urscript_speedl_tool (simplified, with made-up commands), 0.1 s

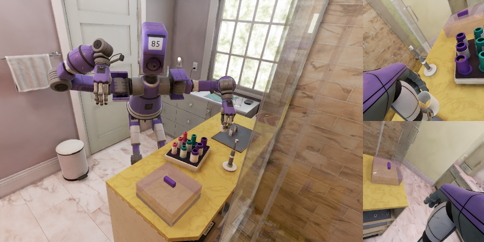R -314 332 807, 0 100 0, 17 0 -99, 96, tips 15 -12 123, 21 106 124, 4 106 125, -13 107 122. L 280 489 923, 0 100 0, -18 0 98, 32, tips 15 -25 124, 24 -71 125, 7 -72 125, -11 -44 55. Base. Camera 621, 4 47 88, 100 -8 0

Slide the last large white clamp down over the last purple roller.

right: speedl(in_tool([0.000, 0.000, 0.000, 0.00, 0.00, 0.00]), a=5)
right: rq_move(0)
right: set_thumb([0.000, 0.000, 0.000])
right: set_index([0.000, 0.000, 0.000])
right: set_middle([0.000, 0.000, 0.000])
right: set_ring([0.000, 0.000, 0.000])
left: speedl(in_tool([0.207, -0.119, -0.030, 0.00, 0.00, 0.00]), a=5)
left: rq_move(211)
left: set_thumb([0.000, 0.000, 0.000])
left: set_index([0.000, 0.000, 0.000])
left: set_middle([0.000, 0.000, 0.000])
left: set_ring([0.000, 0.000, 0.000])
set_base([0.000, 0.000, 0.00])
